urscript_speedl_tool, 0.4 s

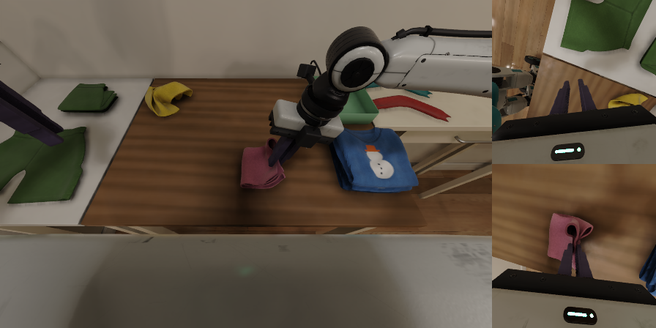R 78 365 233, -25 97 0, 97 25 0, 8. L -391 248 225, 0 100 4, -50 -3 87, 22. Base. Head 0 58. Camera 422, 0 85 53, 100 0 0

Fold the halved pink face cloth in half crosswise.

speedl(in_tool([0.000, -0.073, -0.061, -0.14, -0.02, 0.00]), a=5) # right
rq_move(246) # right
speedl(in_tool([0.000, 0.000, 0.000, 0.00, 0.00, 0.00]), a=5) # left
rq_move(211) # left
set_base([0.000, 0.000, 0.000])
set_head([0.00, 0.00])
